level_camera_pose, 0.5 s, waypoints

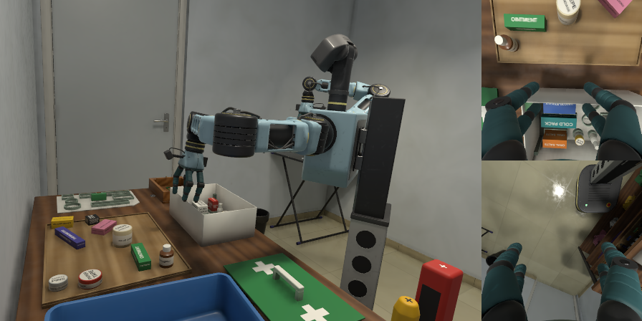R 320 112 1481, 0 100 0, -47 0 -88, 112, tips 19 -66 131, 19 66 131, -19 66 131, -19 -66 131. L -148 294 904, -13 98 -12, -53 4 84, 64, tips 19 40 131, 19 -41 131, -19 -41 131, -19 41 131. Base. Camera 439, 2 19 98, 100 -8 0
R580528620500600500453500412112t500500500i500500500m500500500r500500500 L463574476487598488447504584064t500500500i500500500m500500500r500500500 B500500500

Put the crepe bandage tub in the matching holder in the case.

L431581458482597486445501584045t500497501i500504500m500505499r500496499
